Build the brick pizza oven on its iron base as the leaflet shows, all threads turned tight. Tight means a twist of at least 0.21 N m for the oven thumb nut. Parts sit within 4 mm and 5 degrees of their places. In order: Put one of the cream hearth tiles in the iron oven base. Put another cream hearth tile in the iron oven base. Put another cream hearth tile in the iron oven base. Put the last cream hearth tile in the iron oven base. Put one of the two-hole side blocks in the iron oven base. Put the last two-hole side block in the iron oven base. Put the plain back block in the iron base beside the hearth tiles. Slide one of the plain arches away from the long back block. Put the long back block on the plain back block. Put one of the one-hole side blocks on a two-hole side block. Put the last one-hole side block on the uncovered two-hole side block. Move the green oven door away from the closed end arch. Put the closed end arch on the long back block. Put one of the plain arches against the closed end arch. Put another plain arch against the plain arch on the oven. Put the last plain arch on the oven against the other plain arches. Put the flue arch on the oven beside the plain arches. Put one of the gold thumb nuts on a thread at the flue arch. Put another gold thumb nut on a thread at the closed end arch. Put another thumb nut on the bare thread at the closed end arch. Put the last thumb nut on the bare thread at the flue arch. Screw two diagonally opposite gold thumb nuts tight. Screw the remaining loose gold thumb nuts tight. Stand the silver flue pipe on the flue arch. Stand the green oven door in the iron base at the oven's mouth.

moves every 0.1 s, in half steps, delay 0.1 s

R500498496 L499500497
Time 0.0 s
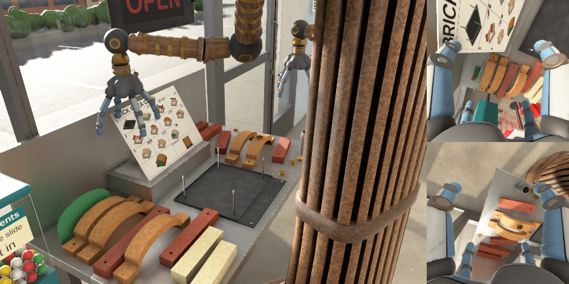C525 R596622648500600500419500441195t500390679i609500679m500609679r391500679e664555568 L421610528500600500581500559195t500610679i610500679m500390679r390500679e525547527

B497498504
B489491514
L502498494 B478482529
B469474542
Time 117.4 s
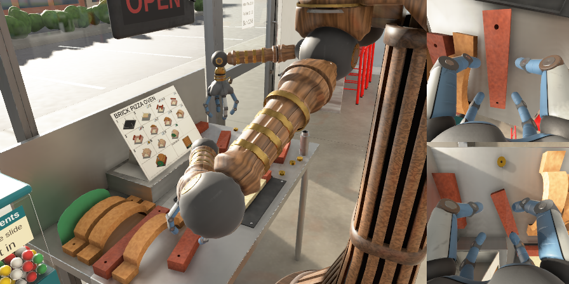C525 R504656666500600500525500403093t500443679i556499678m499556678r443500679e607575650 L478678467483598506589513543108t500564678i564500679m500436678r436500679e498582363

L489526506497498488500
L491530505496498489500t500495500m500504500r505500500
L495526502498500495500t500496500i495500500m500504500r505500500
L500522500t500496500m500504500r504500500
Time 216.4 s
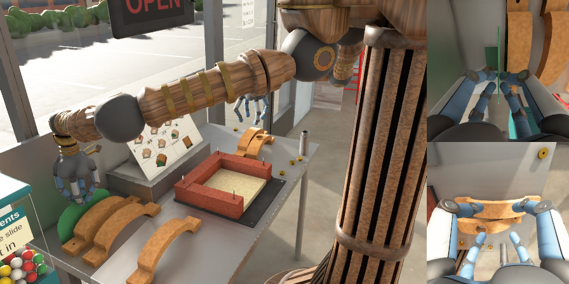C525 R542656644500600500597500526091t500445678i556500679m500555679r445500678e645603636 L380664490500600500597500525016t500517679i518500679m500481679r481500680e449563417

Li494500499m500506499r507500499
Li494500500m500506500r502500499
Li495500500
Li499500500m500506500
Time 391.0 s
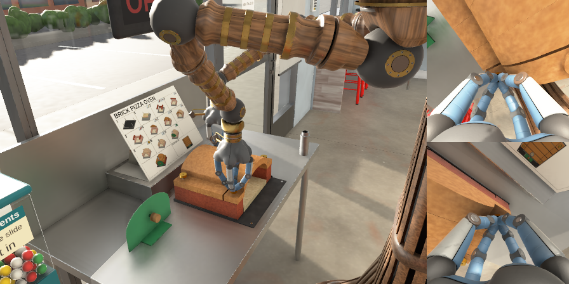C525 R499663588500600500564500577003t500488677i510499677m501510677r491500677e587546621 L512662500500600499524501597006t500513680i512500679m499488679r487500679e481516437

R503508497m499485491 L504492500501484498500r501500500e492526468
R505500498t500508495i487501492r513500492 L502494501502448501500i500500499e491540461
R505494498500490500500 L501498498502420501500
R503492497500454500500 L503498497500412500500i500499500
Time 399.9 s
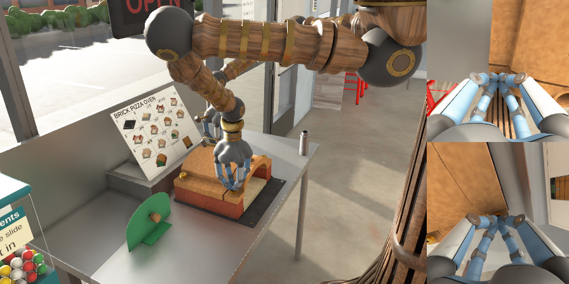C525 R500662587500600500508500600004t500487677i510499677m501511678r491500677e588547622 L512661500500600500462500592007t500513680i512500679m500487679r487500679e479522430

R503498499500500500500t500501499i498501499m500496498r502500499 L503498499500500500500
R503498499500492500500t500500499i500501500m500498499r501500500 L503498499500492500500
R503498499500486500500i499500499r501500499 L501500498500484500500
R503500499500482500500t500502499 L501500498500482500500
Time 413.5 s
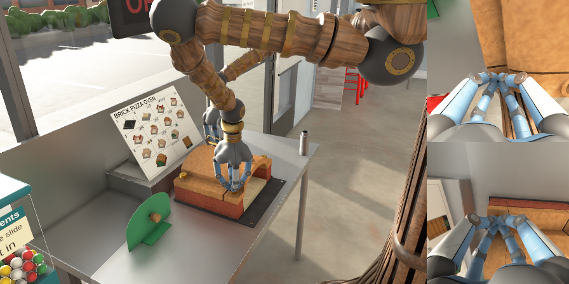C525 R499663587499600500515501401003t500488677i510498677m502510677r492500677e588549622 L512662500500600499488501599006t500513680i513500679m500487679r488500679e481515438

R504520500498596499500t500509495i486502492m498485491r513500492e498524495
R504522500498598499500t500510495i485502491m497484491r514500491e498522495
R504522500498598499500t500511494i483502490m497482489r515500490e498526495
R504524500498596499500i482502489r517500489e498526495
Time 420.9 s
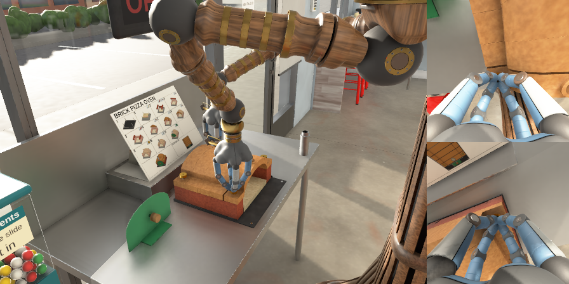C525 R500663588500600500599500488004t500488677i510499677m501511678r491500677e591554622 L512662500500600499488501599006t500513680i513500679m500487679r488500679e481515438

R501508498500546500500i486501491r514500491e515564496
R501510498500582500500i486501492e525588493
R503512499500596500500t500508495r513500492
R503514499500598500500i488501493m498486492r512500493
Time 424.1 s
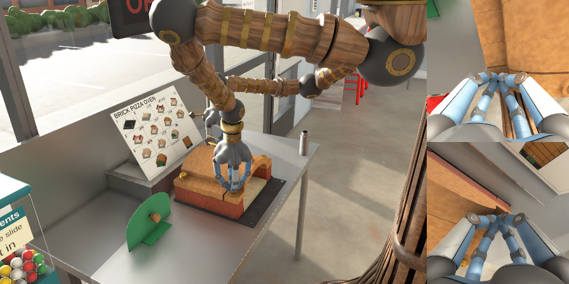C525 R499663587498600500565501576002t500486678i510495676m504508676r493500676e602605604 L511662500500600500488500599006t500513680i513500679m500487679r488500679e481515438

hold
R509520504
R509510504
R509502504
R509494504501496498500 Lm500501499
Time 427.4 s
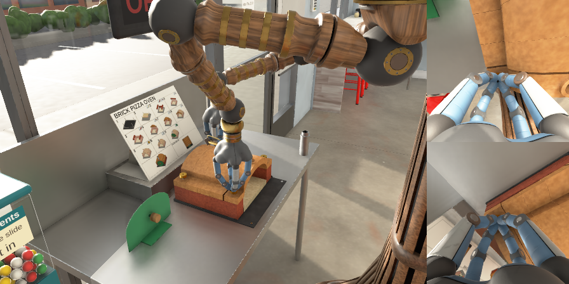C525 R500663587500600500480500402007t500486678i512499678m501512678r490499678e597572621 L511662500500600499488501599006t500513680i513500679m500487679r488500679e481515438

R503498499500406500500
R503498499500408500500e489480500
R503498499500408500500
R500498500500406500500e487480499
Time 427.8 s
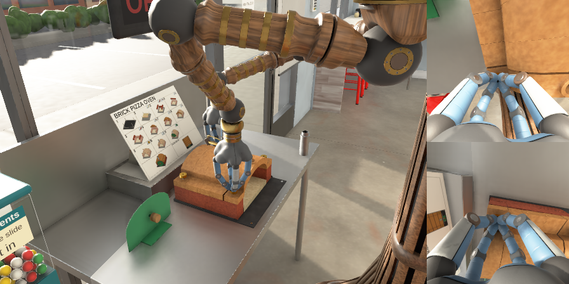C525 R500662588500600500557500418007t500486678i512499678m501512678r490499678e595566622 L511662500500600499488501599006t500513680i513500679m500487679r488500679e481515438

R502498496500406500500
R503498499502406501500e490486498
R501500498499424502500
R501508498499462502500
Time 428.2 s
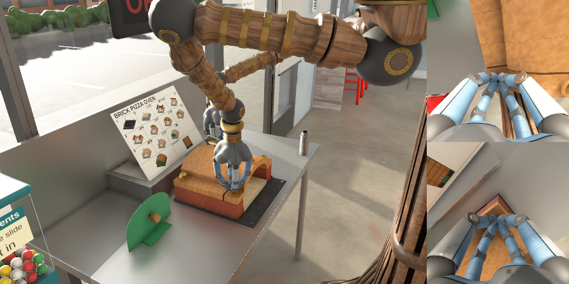C525 R499663587500600500596500472007t500486678i512499678m501512678r490499678e594563622 L511662500500600499488501599006t500513680i513500679m500487679r488500679e481515438

R503510499500492500500
hold
Rt500507496i492502495m499491495r508501495
Rt500512494i485502491m499483491r516501491
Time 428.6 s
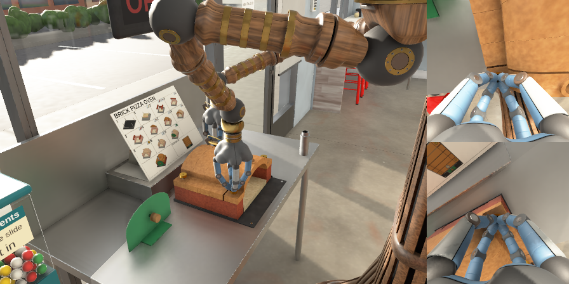C525 R499663587500600500597500476007t500485678i511499678m501512678r490499678e594563622 L512662500500600499488501599006t500513680i513500679m500487679r488500679e481515438

Rt500514492i482501488m499480488r518501488
R504508500500520500500t500514492i482501489m499480488r518501488
R504510500500558500500i483501490r517501489e498514495
R504512500500586500500t500512493i484502491m499483490r516501490e499520493
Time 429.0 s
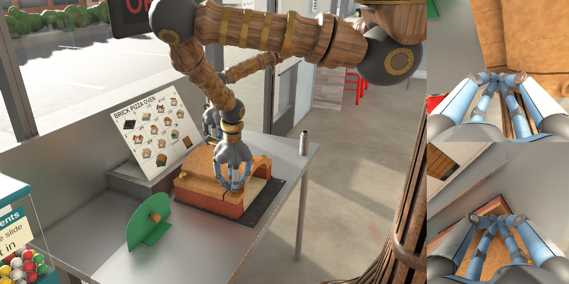C525 R499663587500600500590500457003t500487678i509498677m501509677r492499677e594564622 L512662500500600499488501599006t500513680i513500679m500487679r488500679e481515438

R503512499500594500500i485502491r515501491e501528492
R503514497500596500500m499484491e501530492
R503516497500598500500t500511494i486502492m499485492r513501492e501530492
R502518496500598500500m498486492e500532489
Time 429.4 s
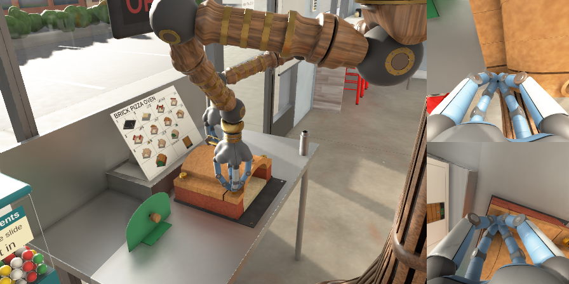C525 R500663588500600500540500408003t500487678i509497677m502509677r492499677e596568622 L512662500500600499488501599006t500513680i513500679m500487679r488500679e481515438

R502520496500594500500t500510494i487503492r512501492e501534487
R500520496500558500500i488503493m498487493r512501493
R500520496500520500500t500510494r511501493
Rt500511494i487504493m497487493r512501493
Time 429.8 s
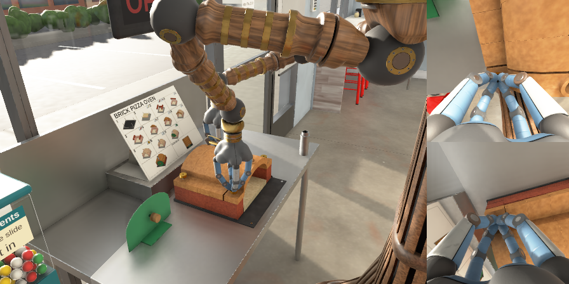C525 R500663588500600500498500400004t500486678i510496676m503509677r492498676e596571621 L512662500500600499488501599006t500513680i513500679m500487679r488500679e481515438

Ri486504492m497486492r513502492
R500500500500500500500
hold
Rt500511494r513501492
hold
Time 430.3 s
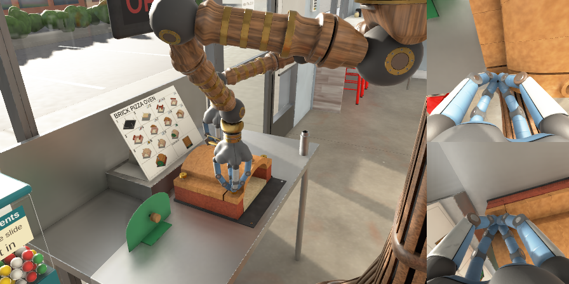C525 R499663588500600500498500400004t500486678i510497677m502509677r492499677e596571621 L511662501500600499488501599006t500513680i513500679m500487679r488500679e481515438

hold
R502506496500516500500i487503492m498486492r512501492
R502512496500530500500t500504497i496502497m498495497r504501497
R502516496500534500500t500502499i500502500m497499500r500501500
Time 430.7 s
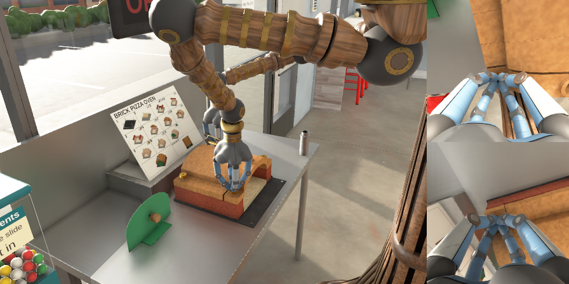C525 R500663588500600500490500400004t500486678i510497677m502509677r492499677e597572621 L512662500500600499488501599006t500513680i513500679m500487679r488500679e481515438

R502520496500534500500t500504498i497502499m497497499r502501499
R502522496500534500500t500509495i491503495m497490495r509501495
R502522496500534500500t500515492i483504490m497483490r516501490e497516492
R502522496500534500500e495514491
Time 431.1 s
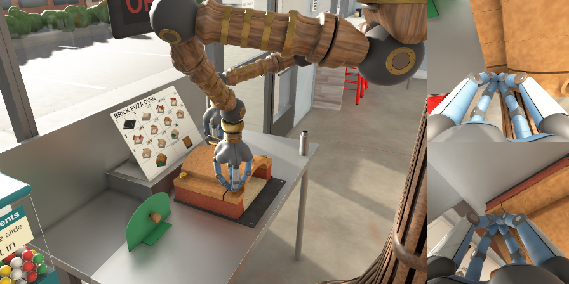C525 R500663588500600500469499405005t500485679i510496676m503509676r492499676e597574620 L512662500500600499488501599006t500513680i513500679m500487679r488500679e481515438

R503524499500534500500t500515492i483504490m497483490r516501490
R500500500500490500500
hold
hold
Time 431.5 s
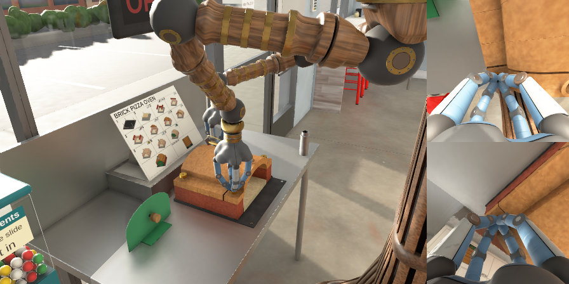C525 R500663587500600499459499409003t500487678i509497676m502509677r492499676e597574620 L512662500500600499488501599006t500513680i513500679m500487679r488500679e481515438

hold
hold
Rt500512493i485503491m498484491r514501491e496512498 L505494498e500510489
Rt500511494i487503493m498486492r512501493 L504490500500494500500e496522474
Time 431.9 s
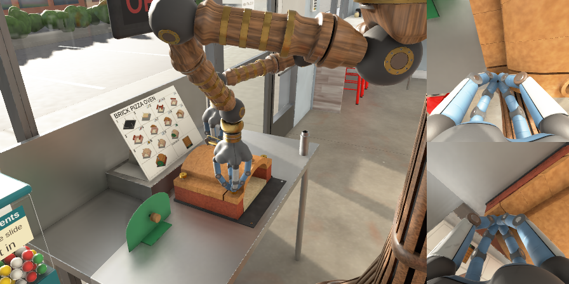C525 R499663587500600499462499407003t500487678i509497677m502509677r492499676e597574620 L511662500500600499488501599006t500513680i513500679m500487679r488500679e481515438

Rt500510494i488503493m498487493r511501493 L504494500500464500500e486560442
Rt500509495i489503494m498488493r511501494 L501498498500432500500e485574435
Ri490503494m498489494r509501494 L500502496500418500500
Rt500508495m498490494r509501495 L501500498499416502500
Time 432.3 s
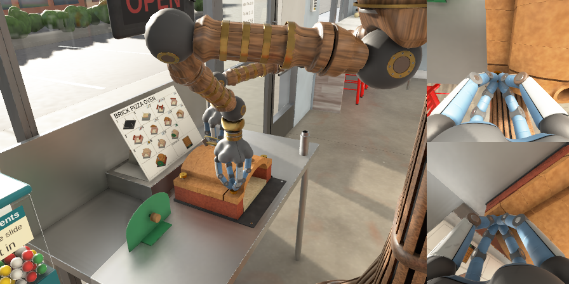C525 R499663588499600499462499407004t500486679i510497677m502510677r492499677e598575621 L512661500500600499455501589006t500513680i513500679m500487679r488500679e478527425

Ri491503495m498491495r508501495 L504500502499416502500
L504500502501416503500e498530484
R503508499m498490495 L501500498502416501500
R503516497t500502500i501503502m498501502r498501502 L501500498500422500500
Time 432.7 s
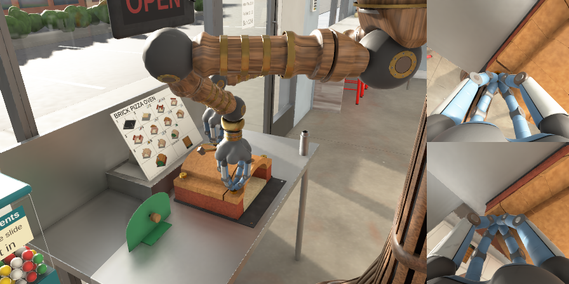C525 R499663588499600499462499407004t500486679i510497677m502510677r492499677e598575621 L512661500500600499410500543006t500513680i513500679m500487679r488500679e478534420

R503520497t500505500i499503502m498498502r501501502 L503510499500454500500
R503524499 L500518500500486500500t500496500i497500500m500503500r503500500
R504528500t500508499i497503501m498497501r503501501 L499518502500498500500t500494500i494500500m500506500r506500500
R504534500t500507498i500503500m498499500r500502500 L499516502t500494499
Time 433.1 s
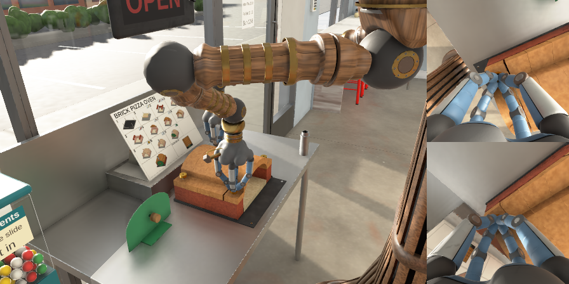C525 R499663587499600500462499407004t500485681i509497678m502509679r492498679e597575621 L512662500500600500401500515005t500512680i512500680m500487680r488500680e478538419

R503538499t500510495i492503496m498492496r508501496 L500520500t500496498i496500498m500504498r504501498
R503544497t500515491i485503491m498485491r515501491 L500526500t500490494i488500493m500512493r512500493
R503546497t500518490i481503489m498480489r519501489 L500530500t500485492i481500489m500519489r519500489
R503550499499508497500t500518490 L500532500t500483491i478500487m500522487r522500487
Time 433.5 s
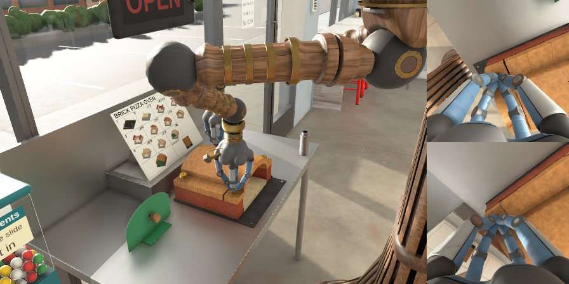C525 R499663587498600500462499407003t500486681i509497678m502509679r492499679e597576620 L512662500499600500401500515002t500510680i511500680m500489680r489500680e478539419

R503550499499542497500e501530487 L500536500e500518511
R504550500499580497500e504538486 L500538500498504499500
R504550500499598497500e509548484 L500540500498532499500
R505550498499602497500e510552482 L500540500499566497500
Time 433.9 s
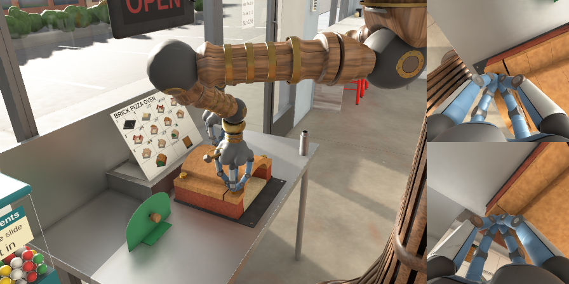C525 R499663587498600500429499429002t500487681i509496678m505509679r493500678e598579619 L512662500499600500402499519001t500509680i510499680m500489680r490499680e478537421

R505550498499602497500e511552481 L498540499499584497500
R503550499497602497500e509552478 L500540500499590497500
R502550501497602497500e509552478 L500540500498590499500
R502550501499602497500m493481489e510552476 L500540500498590499500
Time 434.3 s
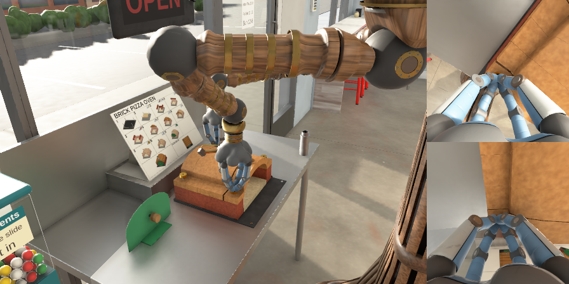C525 R499663587499600500401499487002t500487681i509495678m507508678r494500678e599584617 L512662500499600500425499567000t500509680i510499680m500489680r490500680e478531425

R502550501501602498500e510552476 L500538500496590498500
R501550503501602498500e509552473 L500538500496590498500
R501548503499596497500m492483490e507550473 L499538497499586497500
R501548503499560497500t500515492i488507494m492489494r510500494 L500538496499554497500
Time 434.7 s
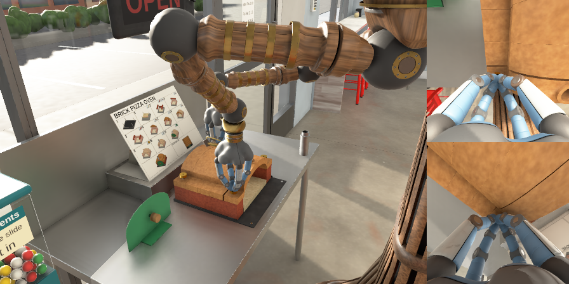C525 R500663587498600499419499559002t500485682i509493678m508507678r495500678e600592614 L512662501499600500483500598000t500508680i510499679m499489680r490500679e479523432

R501548503502524496500t500512494i492507497m492493497r506500497 L500538496498520499500
hold
R502548505
L500536496m501521488
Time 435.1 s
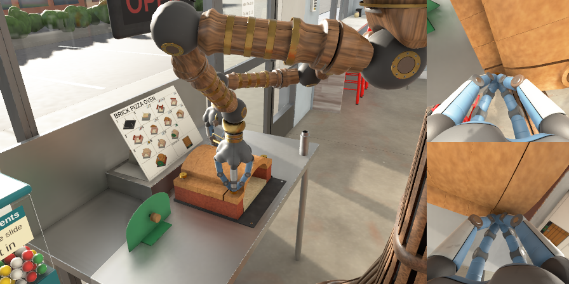C525 R500663587498600499437499578003t500484682i509493678m508507677r495500677e601595612 L512662501499600500506500600000t500509680i510499679m499489679r490500679e480521434

L500526496t500489494i485501491m501516491r515500491
L500514496t500497497i495501496m501506496r505500496
L500502496t500503499i501501499m501499499r498500499
L501492498498494499500i502501499m500499499
L502490501498460499500t500501499
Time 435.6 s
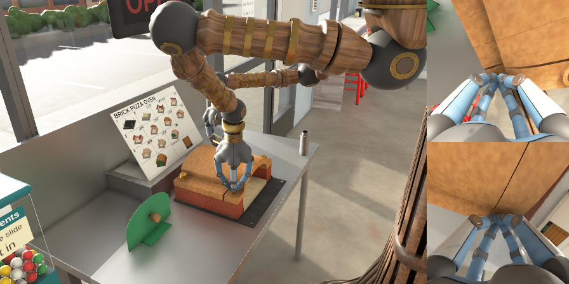C525 R499663587499600499437500578003t500484682i509493677m508507677r495500677e601595613 L512662500500600500506500600005t500512680i512500679m500488679r488500679e480520433

R503548503501502498500 L501494503500422500500e496518479
L499500502500406500500
L499502502500404500500e495530476
L499502502499402502500i499500500
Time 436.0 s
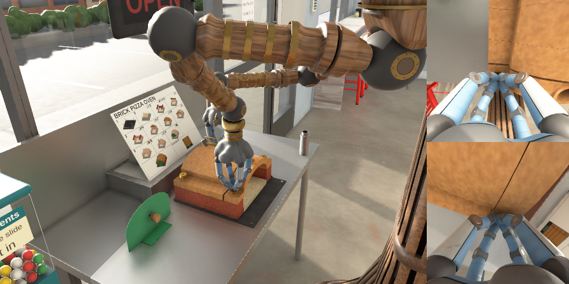C525 R499663587499600499437500577003t500484682i509493677m508507677r495500677e601595613 L512661500500600500458500591006t500513679i513500679m500487679r487500679e479524428

L501502503499402502500
L499502502500402500500e498536475
L499504502500410500500
L499512502500444500500
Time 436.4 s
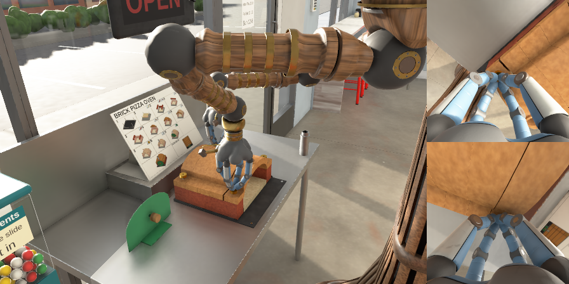C525 R499663587499600499437500577003t500484682i509493677m508507677r495500677e601594613 L512661500500600500407500537006t500513679i513500679m500487679r487500679e478531423

L501520503t500497500i496500500m500503500r503500500
L501518503t500494500i494500500m500506500r505500500
L498516504r506500500
L498522504t500495497i494500497m500505497r505500497
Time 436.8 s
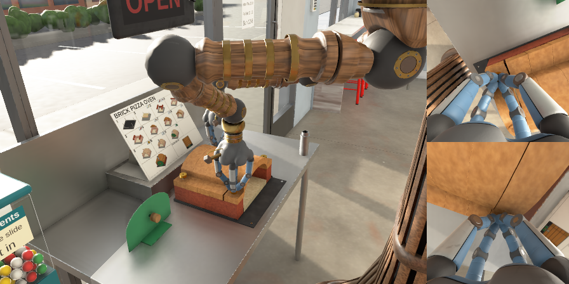C525 R499663587499600499437500577003t500484682i509493677m508507677r495500677e601594612 L512662500500600500401500513005t500512680i512500680m500488680r488500680e478535421

L499528502t500489494i486500492m500514492r514500492e501514513
L499532502t500484491i479500488m500521488r520500488e500514511
L498536504t500483491i477500487m500522487r523500487e499522506
L499540502t500484491e498530504
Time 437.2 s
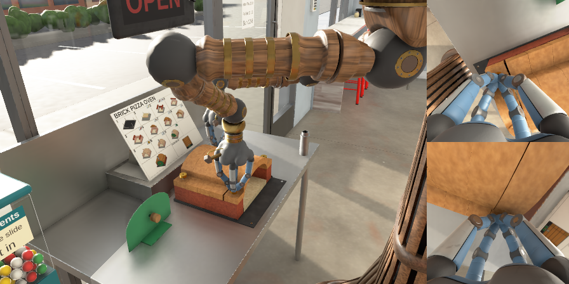C525 R499663587498600499437500577003t500484682i509493678m508507677r495500677e601594612 L512662500499600499401499513001t500510680i511500680m500490680r489500680e478534422

L499544502500506500500
L499544502499542497500
L497544503499580497500
L499544502499594497500r521499487e500492535
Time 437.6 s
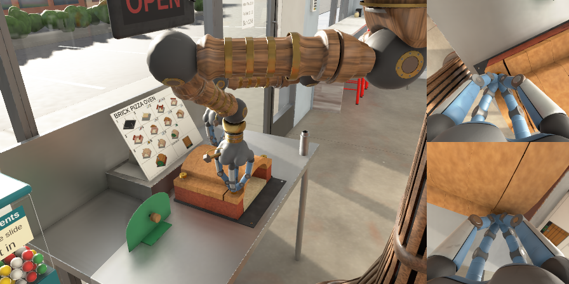C525 R499663587498600499437499578003t500484682i509493678m508507677r495500677e601595612 L512662500499600500406499534000t500509680i510499680m499490680r490501680e478532424

L500544500499598497500e502486542
L500544500499600497500
L498544499498600499500
L496544498498600499500
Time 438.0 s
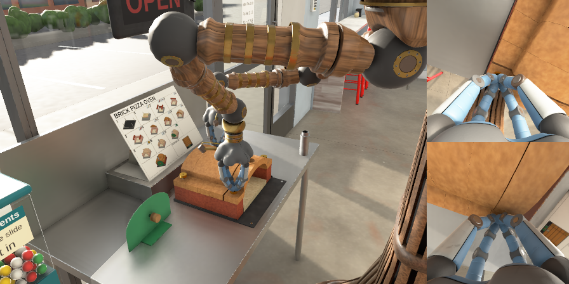C525 R500663587498600499437499578003t500484682i509493678m508507677r495500677e601594612 L513662500499600500452500588000t500509680i509498680m496490680r490502680e479523432

L496544498498594499500r521498488e504498541
L494544498498560499500
Lr523498487
Lr524498486
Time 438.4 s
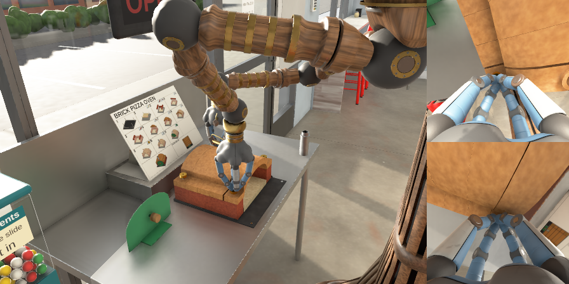C525 R500663587498600499437499578003t500484682i509493678m508507677r495500677e601595612 L513663501499600500502500600000t500509679i508497679m493491679r488502681e480519436

hold
R502546505i492504497m493493497 L496542498t500486492m504520488r523497486
R502534505t500510494i495504498m493496498r503500498 L496534498t500490494i486503491m504515491r518497489e494532498
R500522504t500507496i500504500m493501500r497500500 L496524498t500498498i496503497m504505497r508497495e494530489
R500508504t500504497i503504501m493505501r493500501 L497514497t500503500i504503500m504498500r501498498e493526480
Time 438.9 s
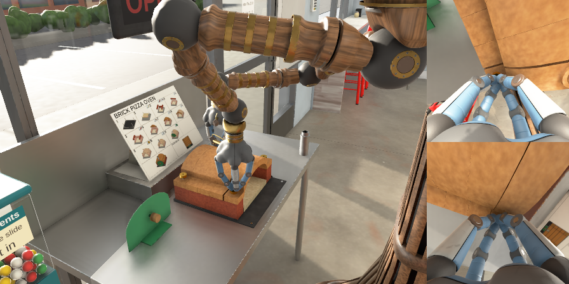C525 R500663587498600499437500577004t500484682i509493678m508507677r495500678e601595612 L513663501499600500503500600000t500509679i508497679m493491679r488502681e480519435

R504494502i504504502m493505502 L497504497t500503500m504497500r500498498e496520485
R512478497503498499500i503504501m496504501 L499494497500502500500i503503500m504498500e498502490
R524464489502488501500i501504501m497501501 L501482498m504500500e501492494
R537464479500458500500i500503500m498500500 L495470502500498500500m503500500r505499498e502482494
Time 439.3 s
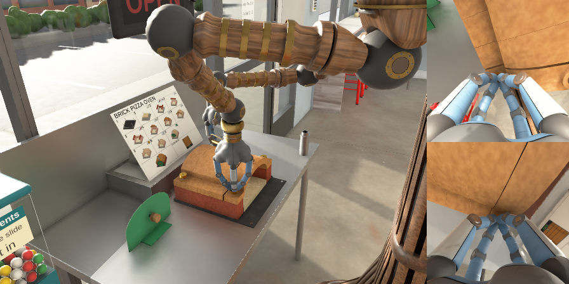C525 R500660587499600500435500576008t500486680i512498679m502513679r488500679e603593615 L511662501500600499504501600005t500512679i512499679m498487679r485501680e479520431

R544472473500426500500m498499500 L488466508500488500500r503499499
R541484476500408500500e513470525 L478472515499456502500
R535492480500404500500t500501499e509466524 L471482518499424502500
R531494483501404498500e507466520 L469490517502410501500
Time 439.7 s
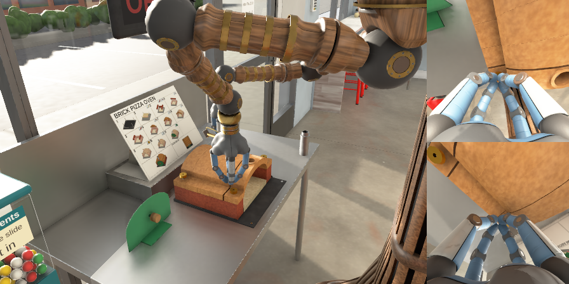C525 R508655582499600500407499537007t500487680i513500679m500514680r488500679e607589619 L509655502500600499488501599006t500512679i513500679m500487679r487500679e480517430

R530494480501404498500m500499499e506468518 L475494513502406501500
R533496479501404498500e506468518 L480496511500406500500e497516497
R532496481500404500500e506468518 L482496512500408500500r501500500e498514499
R534496482498404499500e506468516 L480496511499408502500e498516499
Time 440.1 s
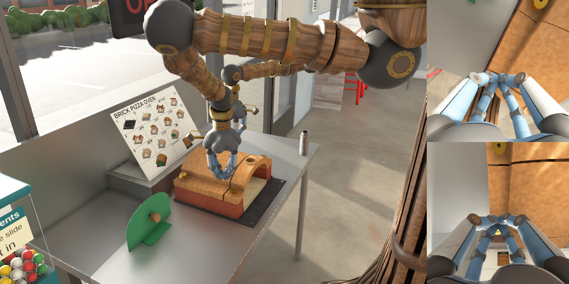C525 R516653578499600500410499456007t500487679i513500679m500513679r487500679e610579625 L502653506500600499420501560006t500512679i513500679m500487679r487500679e480519427

R534496482498404499500e504468515 L480496511499408502500e496516498
R532496481501404498500e503468512 L480498511502408501500e500516500
R530498480500406500500e500470511 L482498512502408501500r501500499e497516501
R533496479500406500500e502468512 L480496511499406502500e497516503
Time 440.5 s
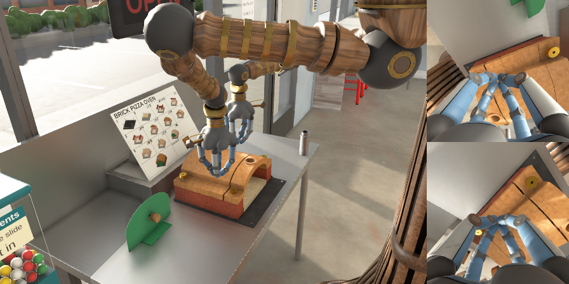C525 R522652574499600500455500411007t500487679i513500679m500514679r487500679e611574628 L498652509500600500400500503006t500512679i513500679m500487679r486500680e479521426

R533496479500404500500e501468509 L480498511500406500500e498514504
R534498482500404500500e499468508 L482498512502408501500e498514506
R532498481500404500500 L480498511500408500500e499514508
R532498481501404498500 L480500511500408500500e499514508
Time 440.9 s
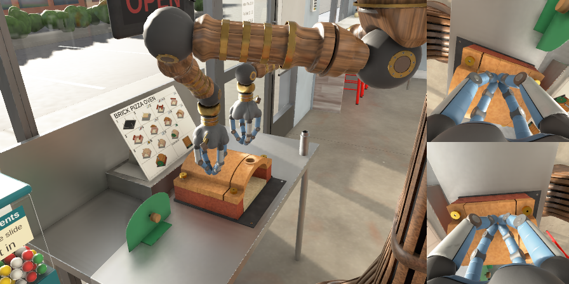C525 R529652570499600500527500404007t500487679i513500679m500514679r487500679e613566631 L493651512500600500423500436006t500512679i513500679m500487679r486500679e479523426

R532498481501404498500 L480498511501408503500e499512508
R533498479500404500500 L480498511499406502500e499510508
R535498480500404500500 L480498511500406500500e499512508
R538500477498404499500 L482498512502408501500e499512508
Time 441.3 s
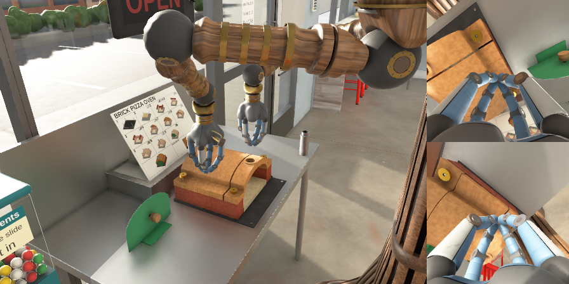C525 R536651566500600501585501448007t500487679i513500679m500514679r487500679e613558633 L488651514500600499485499401006t500512679i513500679m500487679r486500679e479524427

R541500476498410499500 L480498511502408501500e499512508
R541506476500432500500 L482498512500408500500e499512513
R535510478500456500500 L482498512500408500500e500506511
R523508486501480498500 L480498511502408501500e500508511
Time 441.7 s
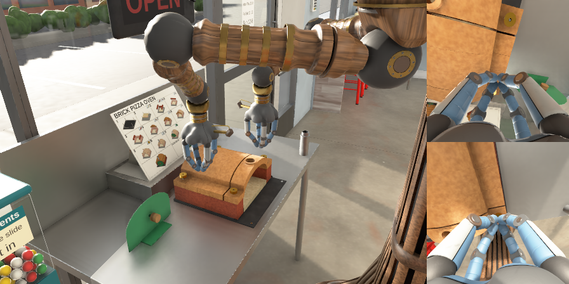C525 R544652561499600500599500510007t500487679i513500679m500514679r487500679e613551634 L483651517500600500553500415006t500512679i513500679m500487679r486500679e479525428

L480498511502406501500e500508511
R501498498498500499500 L480498511500406500500e500508515
L481500509500408500500e500508515
L481500509500408500500e500508515
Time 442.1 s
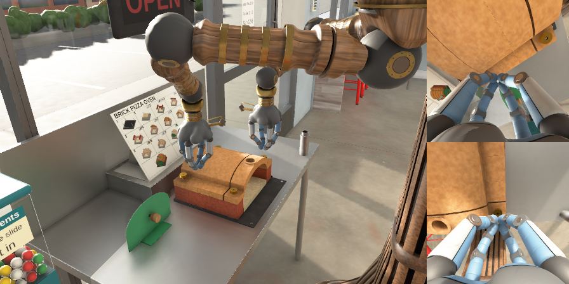C525 R547653560500600500598500519007t500487679i513500679m500514679r487500679e613551634 L478650520500600500598500480006t500512679i513500679m500487679r486500679e479526431

R503500499 L480498511502408501500e500508515
L479498513501408503500e501504518
L479500513500408500500e501506522
L475500513500406500500e501508518
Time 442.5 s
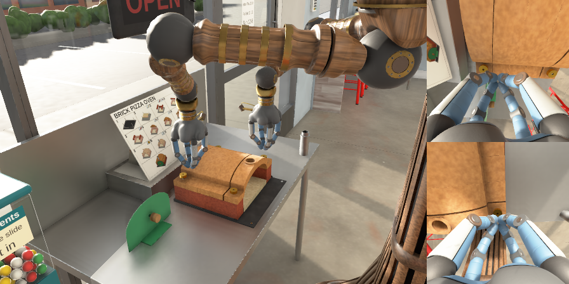C525 R547653560500600500598500519007t500487679i513500679m500514679r487500679e613551634 L473650523500600500591500541006t500512679i513500679m500487679r486500679e479525433

L471500516502410501500e501508522
L471506518502432501500
L471510516500456500500
L483506508500478500500
